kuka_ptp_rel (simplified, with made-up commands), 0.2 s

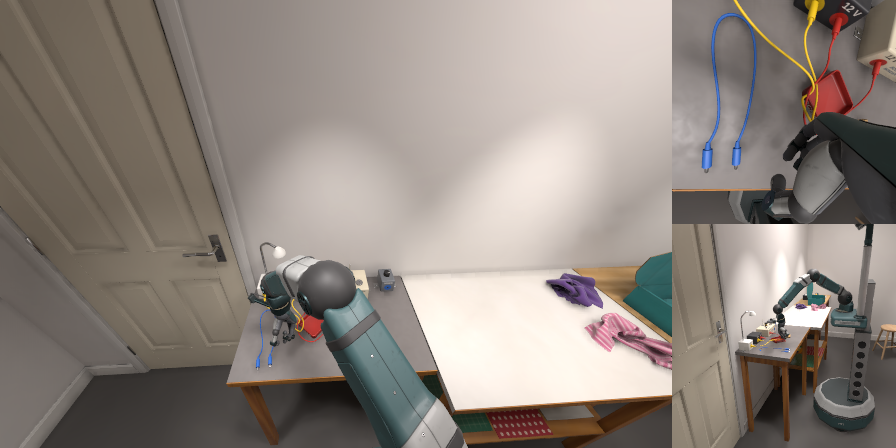R joints -36 50 85 59 67, 450 326 75, -67 20 -72, 55 -51 -66, 12, tips 17 27 106, 17 65 108, 6 43 74. Torso joints 655. Base. Camera 29 168 827, 84 -5 -54, -6 -100 0

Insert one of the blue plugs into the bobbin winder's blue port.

PTP_REL {A1 -1.65, A2 4.35, A3 -6.72, A4 8.69, A5 16.22}
GRIP(9.8)
SET_thumb({thumb_x 0.0, thumb_y 2.2, thumb_z 0.0})
SET_index({index_x -0.5, index_y -0.7, index_z 0.5})
SET_middle({middle_x -1.1, middle_y -0.1, middle_z -0.4})
